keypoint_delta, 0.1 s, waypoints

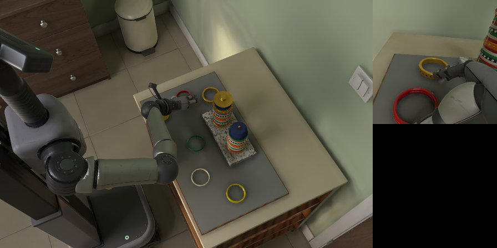R -70 1268 795, 9 74 66, 100 -8 -4, 81, tips 12 -7 104, 20 86 105, 5 87 105, -8 34 55. Base. Camera 2117, -4 88 47, 100 5 0

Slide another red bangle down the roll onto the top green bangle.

R500501501500500500500500500t500500500i500500500m500500500r500500500 B500500500
